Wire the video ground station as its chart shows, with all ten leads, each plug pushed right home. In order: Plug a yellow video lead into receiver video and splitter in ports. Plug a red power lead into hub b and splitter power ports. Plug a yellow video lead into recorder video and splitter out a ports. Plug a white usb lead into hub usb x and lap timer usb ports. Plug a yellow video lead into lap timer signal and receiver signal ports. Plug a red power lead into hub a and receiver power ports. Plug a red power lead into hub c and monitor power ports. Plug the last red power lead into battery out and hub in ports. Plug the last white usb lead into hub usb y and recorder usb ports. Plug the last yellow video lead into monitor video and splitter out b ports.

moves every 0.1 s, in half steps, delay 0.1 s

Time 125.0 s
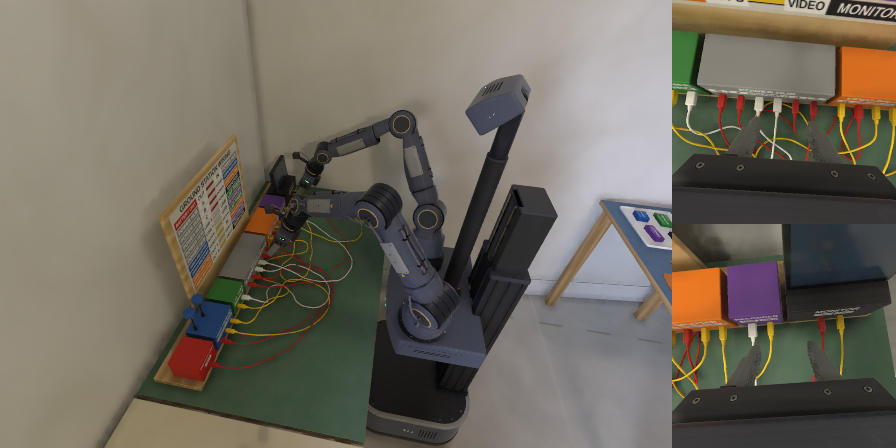C540 R467719555454588508518500598059e563632543 L452719471450586509518500598060e531630421

R508478436500500502500 L500482396
R508480438500500504500 L500482394
R508480442 L499482391
R509482449500500502500 L500482396
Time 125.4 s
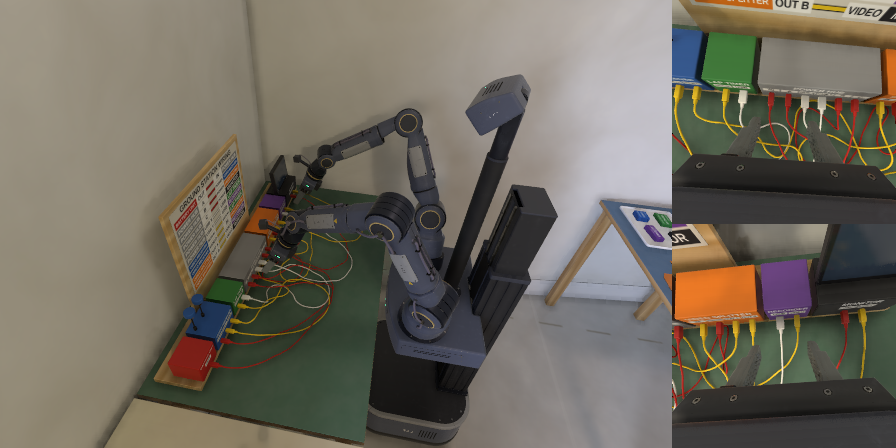C540 R469715541452587508518500598059e566628537 L452715448450586509518500598060e536626405

R506486456 L499484405
R505488464502500502500e504496496 L500486422
R505490474e504498498 L500488440
R504494484 L502492460
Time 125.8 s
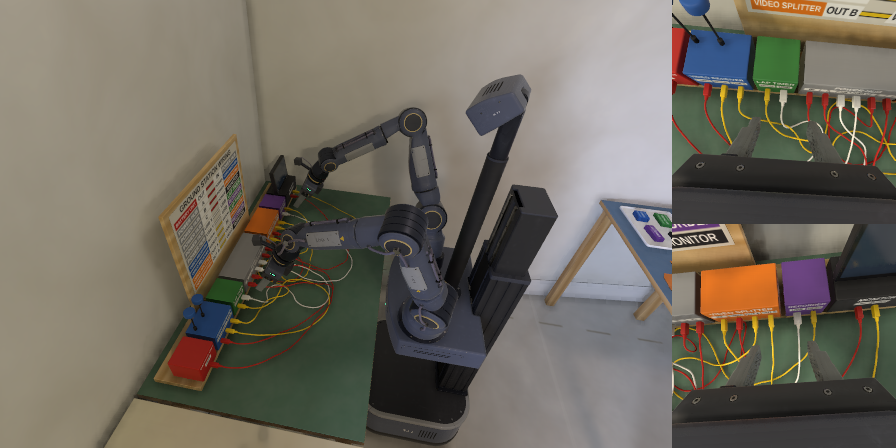C540 R470712532451587509518500598059e568626535 L451712429451586509518500598060e541624392

R503496490 L502496480
R502498496 L501498494
hold
hold
